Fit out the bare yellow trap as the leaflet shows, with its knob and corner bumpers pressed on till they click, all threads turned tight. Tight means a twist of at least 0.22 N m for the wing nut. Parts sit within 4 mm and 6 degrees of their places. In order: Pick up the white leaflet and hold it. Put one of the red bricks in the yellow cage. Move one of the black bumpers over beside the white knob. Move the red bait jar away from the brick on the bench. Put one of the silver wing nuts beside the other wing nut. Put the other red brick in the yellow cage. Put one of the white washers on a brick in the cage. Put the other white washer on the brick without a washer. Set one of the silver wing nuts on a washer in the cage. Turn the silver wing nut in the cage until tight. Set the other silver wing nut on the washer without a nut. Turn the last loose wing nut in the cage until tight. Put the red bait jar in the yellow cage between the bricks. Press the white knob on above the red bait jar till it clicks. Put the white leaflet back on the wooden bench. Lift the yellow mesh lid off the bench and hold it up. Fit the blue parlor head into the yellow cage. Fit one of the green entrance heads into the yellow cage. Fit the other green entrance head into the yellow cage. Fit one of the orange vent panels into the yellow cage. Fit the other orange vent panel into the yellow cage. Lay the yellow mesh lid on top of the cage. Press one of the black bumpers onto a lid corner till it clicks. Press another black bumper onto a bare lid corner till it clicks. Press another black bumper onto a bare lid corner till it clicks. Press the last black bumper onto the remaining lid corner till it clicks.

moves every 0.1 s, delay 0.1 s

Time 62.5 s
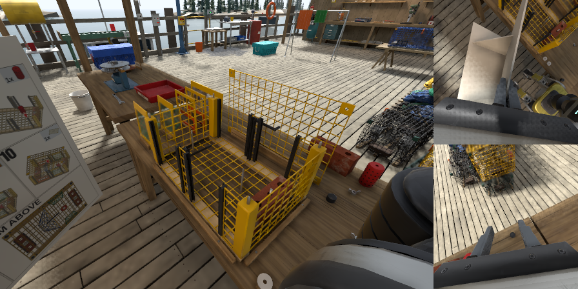C537 R694575342561574527542499409052e615532271 L423519269510594533596500472003e386508201 E460536

R500523500e500521500 L500522499e500522500
R500522500e500522500 L500521500e500521500
R501520500e500521500 L500519500e500520500
R501518500e500519500 L500518500e500519500
R500519500e500519499 L500519500e500519500
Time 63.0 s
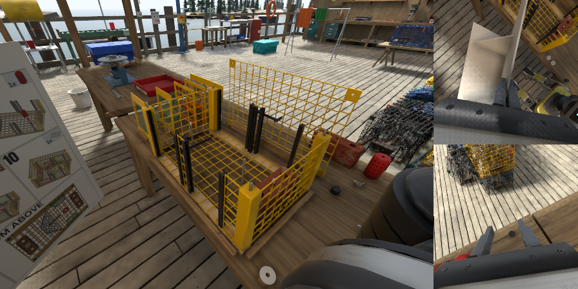C537 R694575342561574528542499409052e615531271 L423519269510594533596500472003e386507201 E460536

R500520500e500519499 L500519500e500519500
R500520500e500519499 L500518500e500519500
R500519500e500519499 L500518499e501518500
R500519500e500520499 L500518499e501519500
R500520500e500521499 L500519500e500520500
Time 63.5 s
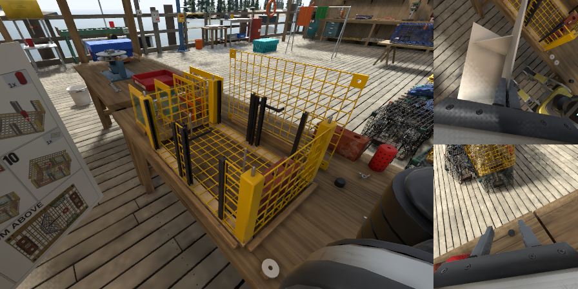C537 R694575342561574528542499409052e615532271 L423519269510594533596500472003e386508201 E460536

R500520500e500520499 L501519500e500519500
R500519500e500519499 L501519500e500519500
R501518500e500519500 L500518500e501519500
R500521500e500521500 L499520500e500521500
R500521500e500520499 L500519500e500520500
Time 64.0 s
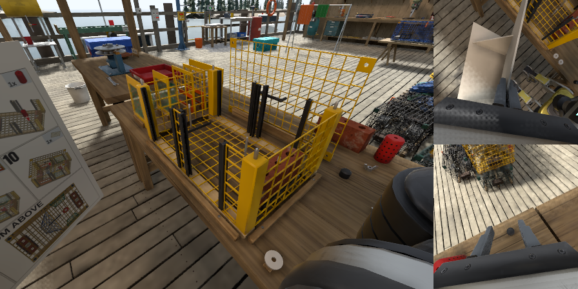C537 R694575342561574527542499409052e615532271 L423519269510594533596500472003e386508201 E460536

R500520500e500519499 L500519500e500519500
R501519499e500519499 L500518499e500519500
R500519500e500519499 L500518500e500519500
R500519500e500519500 L500518500e500519500
R500519500e500519500 L500518500e501519500
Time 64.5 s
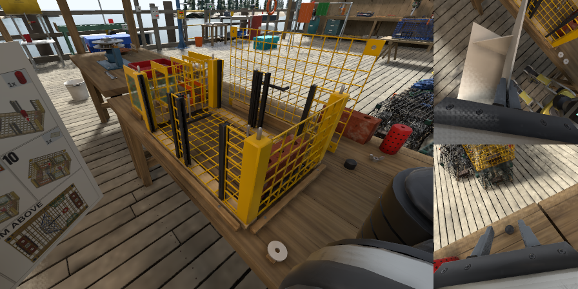C537 R694575342561574528542499409052e615532271 L423520269510594533596499472003e386509201 E460536

R500521500e500521500 L500520500e500520500
R500519500e500520500 L500518500e500519500
R500517500e500518500 L500516500e501518500
R500514500e500518500 L500513499e502517501
R500510500e500514499 L500510500e501513501
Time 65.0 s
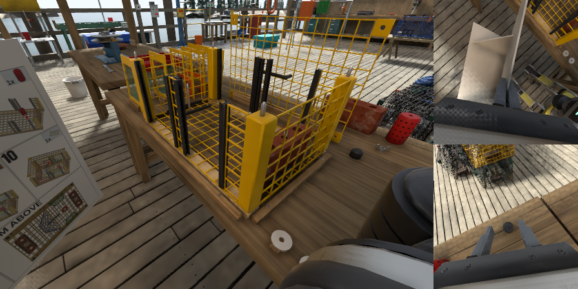C537 R694574342561574527542499409052e615530271 L423518269510594533596499472003e386507201 E460536

R500506500 L500505500
hold
hold
hold
hold
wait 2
